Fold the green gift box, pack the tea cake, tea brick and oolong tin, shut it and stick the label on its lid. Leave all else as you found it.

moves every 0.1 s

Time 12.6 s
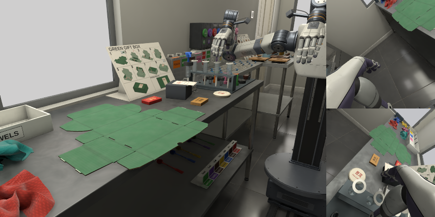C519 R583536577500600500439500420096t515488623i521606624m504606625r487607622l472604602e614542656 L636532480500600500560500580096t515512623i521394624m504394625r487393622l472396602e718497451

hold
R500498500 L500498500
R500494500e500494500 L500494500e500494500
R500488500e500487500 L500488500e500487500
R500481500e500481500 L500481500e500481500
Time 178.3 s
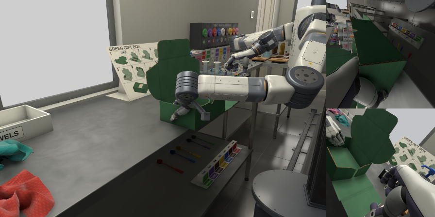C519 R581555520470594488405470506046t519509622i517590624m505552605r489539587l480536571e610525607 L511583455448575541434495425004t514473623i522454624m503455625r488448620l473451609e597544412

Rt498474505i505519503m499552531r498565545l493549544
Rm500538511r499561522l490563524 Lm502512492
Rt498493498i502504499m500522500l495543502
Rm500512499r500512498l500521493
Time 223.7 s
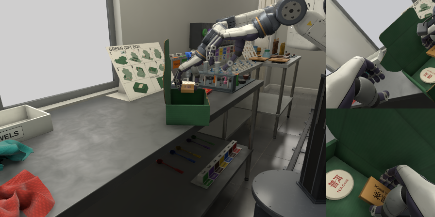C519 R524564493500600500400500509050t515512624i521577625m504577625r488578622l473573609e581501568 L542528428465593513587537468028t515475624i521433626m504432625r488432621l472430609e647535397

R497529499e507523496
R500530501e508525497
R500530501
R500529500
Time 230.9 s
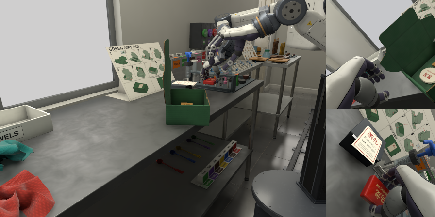C519 R562567551513596524412500548053t516512625i521581626m504581626r487579621l473576609e586495606 L542528429465593513587537468028t515475624i521433626m504432625r488432621l472430609e647535397

R495476455501494499500e482472459
R484486451500493499500e486487457 Le499502502
R476493451500493499500e490497459
R472496452500492500500e492498457
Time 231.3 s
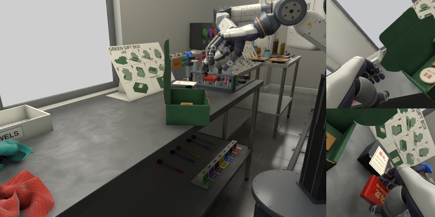C519 R557560532511596526408500540053t516512625i521581626m504581626r487579621l473576609e580487589 L542528428465593513587537468028t515475624i521433626m504432625r488432621l472430609e647535397

R470497454500491500500e495499461
R467498456499490501500
R464499458499490501500
R462500459499490501500e501509465
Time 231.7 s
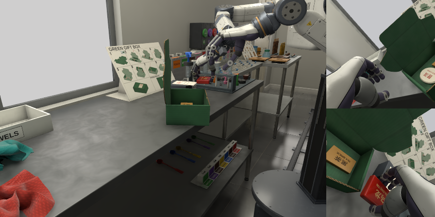C519 R544559514508596527404500528053t516512625i521581626m504581626r487579621l473576609e579488573 L542528428465593513587537468028t515475624i521433626m504432625r488432621l472430609e647535397

R462500459500490500500e504519464
R461500459500490500500e507526462
R464506463500491501500e511530464
R469515469499492501500e512528463
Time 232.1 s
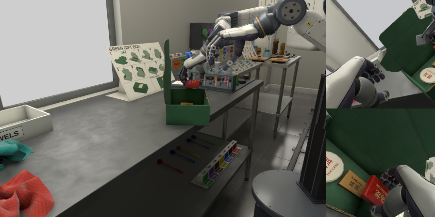C519 R529559498505596528401501514053t516512625i521581626m504581626r487579621l473576609e582497557 L542528428465593513587537468028t515475624i521433626m504432625r488432621l472430609e647535397

R478524478499494501500e513527469
R489530490e512526482
R497533498e510524491
R499534501
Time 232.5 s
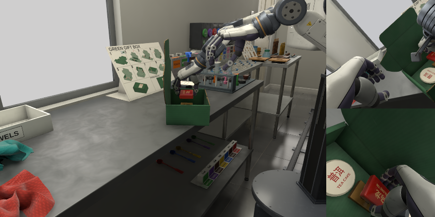C519 R524570492503596528400501509053t516512625i521581626m504581626r487579621l473576609e587507548 L542528428465593513587537468028t515475624i521433626m504432625r488432621l472430609e647535397

R500528501
R500519501
R500512500
R500509500
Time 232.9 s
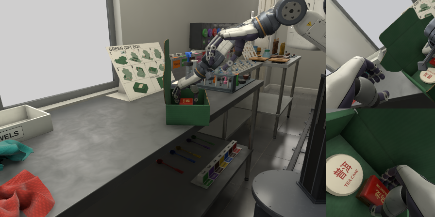C519 R523579492503596527400500509053t516512625i521581626m504581626r487579621l473576609e589511546 L542528428465593513587537468028t515475624i521433626m504432625r488432621l472430609e647535397

R500506500
R500503500
hold
hold
Rt500507500i500497500m500496500r501499500 Lt500501500i500497500m500498500r500497500l500498500
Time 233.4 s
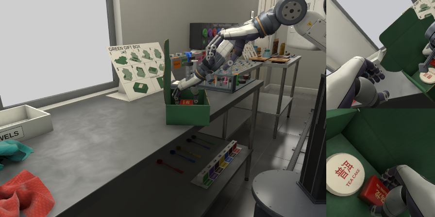C519 R523580492502596527400500509053t516512625i520581626m504580626r487579621l473576609e590512545 L542528428465593513587537468028t515475624i521433626m504432625r488432621l472430609e647535397

Rt501500500i501500500m500499500r500499500
Rt500498500i500502500m500502500r500502500l500502500 Lr500498500
Rt500496500i500505500m500504500r500505500l500505500
Rt500493500i500508500m500508500r500509500l500512500
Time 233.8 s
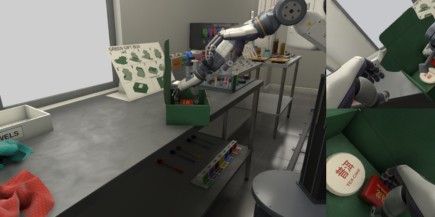C519 R524580492503596527400500509060t516509625i521585626m504584626r487583621l473580609e590512545 L542528428465593513587537468031t515476624i521430626m504430625r488429621l472428609e647535397

Rt499495500i500505500r500508500l500512500
hold
Rm500501500
R500487500t500501500
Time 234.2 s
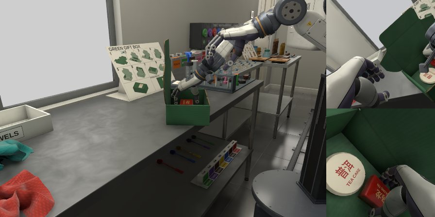C519 R524580492503596527400500509069t515504625i521588626m504589626r487589621l473589609e590512545 L542528428465593513587537468031t515476624i521430626m504430625r488429621l472428609e647535397

R500466500r500500501
R500448503499500500500e485475521
R503443509496500500500e483474533
R507447521491500500500e483480551
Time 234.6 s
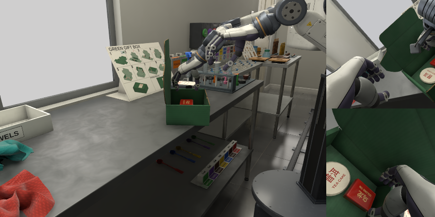C519 R524560494502597523400500509068t515505625i521588626m504589626r487589622l473589609e584504553 L542528428465593513587537468031t515476624i521430626m504430625r488429621l472428609e647535397

R511456534484500501500e488490573
R513462545479500501500e496498587 L495495509497498500500
R514467550476500501500e506503589 L487486524493494499500
R506468548476500501500e514504580 L480479534490491499500
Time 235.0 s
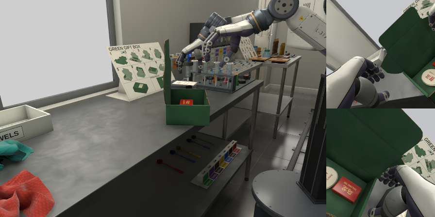C519 R529545510500600495400500509068t515505625i521588626m504589626r487589622l473589609e582502585 L539525434465594506589535471031t515476624i521430626m504430625r488429621l472428609e643534398

R492467544476501501500e517502566 L477476538489490499500
R477466536478501501500e515498548 L477476537489490500500
R465468528481500501500 L477476537488489500500
R458469522483500501500 L477476537488489499500
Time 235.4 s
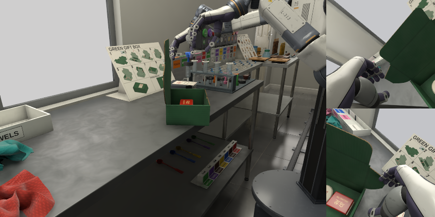C519 R519531522498594466400501509068t515505625i521588626m504589626r487589622l473589609e588502606 L530515448467593485593530479031t515476624i521430626m504430625r488429621l472428609e620530406

R454470521484500501500 L477476537489490499500
R464476516488500501500 L477477538489490500500
R481487509493501501500 L477477538489490500500
L475481538490491500500
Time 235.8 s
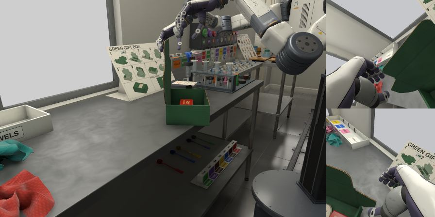C519 R507523527497588453400502509068t515505625i521588626m504589626r487589622l473589609e588500607 L520505463471590467596526488031t515476624i521430626m504430625r488429621l472428609e598521423

L473489537492494500500
L470499536495496500500
L467506534
L473507526
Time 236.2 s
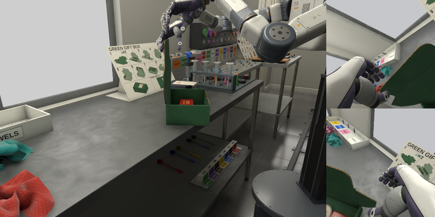C519 R507523527497588453400502509068t515505625i521588626m504589626r487589622l473589609e588501608 L508505477474588460596525492031t515476624i521430626m504430625r488429621l472428609e588514439

L487505513
hold
hold
hold
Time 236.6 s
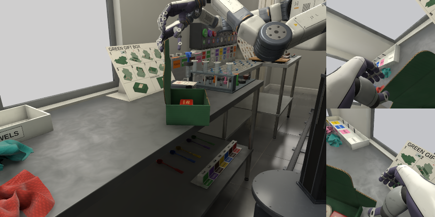C519 R507523527497588453400502509068t515505625i521588626m504589626r487589622l473589609e588501608 L506506478473588460596526492031t515476624i521430626m504430625r488429621l472428609e587514442

R500501500t500504500i500495500m500494500r500495500l499497500 L497507496
R500502499t500510500i500489500m500488500r500489500l499490500 L495514494
R500503498t500510500i500489500m500488500r500489500 L495518491
R500503498t500510500i500496500m500494500r500495500l500494498 L495519491
